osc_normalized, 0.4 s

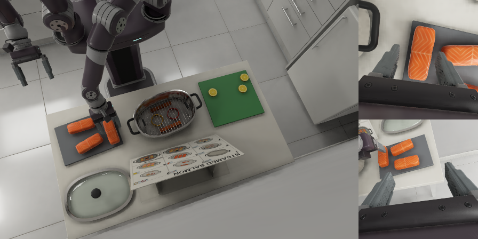R 211 -360 221, 80 0 -60, -4 -100 -5, 94. L 443 -160 68, 43 4 -90, 7 -100 -2, 67. Base. Camera 818 -42 1128, -28 16 -95, 35 94 6

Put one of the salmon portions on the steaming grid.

[0.000, 0.003, 0.000, 0.000, 0.000, 0.000, -1.00, 0.015, -0.036, -0.036, 0.000, 0.000, 0.000, -0.43, 0.000, 0.000, 0.000]
